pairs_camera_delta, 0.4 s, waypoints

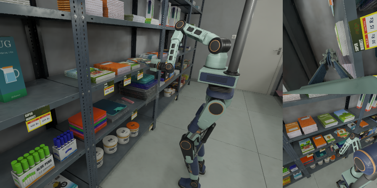R -15 -284 1347, -84 -29 45, -10 91 40, 0. Base. Camera 1263, 5 -92 -38

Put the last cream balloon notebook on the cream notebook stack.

position x=+70 y=-59 z=+117 rotation rx=+0.5 ry=+1.9 rz=+1.7 | base forward=+0 left=+0 turn_left=+0.0
